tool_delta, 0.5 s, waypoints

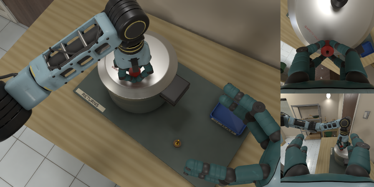R 92 371 98, -86 7 51, 51 4 86, 112, tips 19 -66 131, 19 66 131, -19 66 131, -19 -66 131. L -42 594 320, 0 100 0, 98 0 20, 8, tips 19 12 130, 19 -12 130, -19 -5 131, -19 7 130. Base. Camera 807, -4 92 40, 100 5 0

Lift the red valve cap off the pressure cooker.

R500500500 L500500500500500509511t500504500i500494500m500496500r500506500 B500500500
